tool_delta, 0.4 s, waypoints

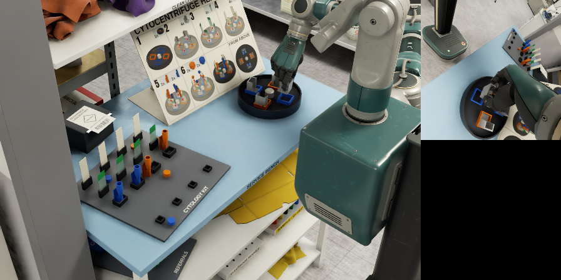R 223 1016 1481, -3 99 15, -49 11 -86, 17, tips 15 25 124, 16 68 125, 6 45 63, -10 43 56, -22 41 51. Base. Camera 1113, 0 64 77, 100 0 0

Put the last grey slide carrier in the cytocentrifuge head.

R504493520501499497486t501511497i501490498m500500500r500499501l500500500 B500500500
